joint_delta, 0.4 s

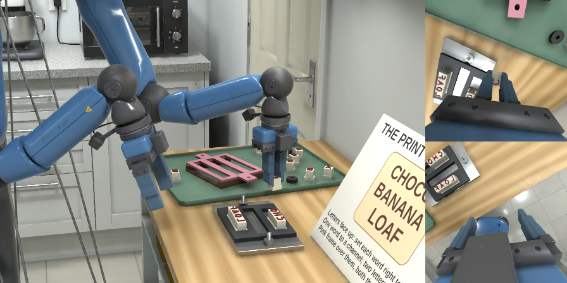R joints -10 -8 138 0 -110 0, 405 -158 149, 34 6 -94, 17 -99 0, 94. L joints -4 21 89 0 -111 -40, 555 180 76, 0 1 -100, 69 72 0, 19. Torso joints 742. Base. Camera 866 -1338 661, -28 91 -31, 96 29 0

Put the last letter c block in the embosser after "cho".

R499500500500500501500 L411537436501526435481 B500500500
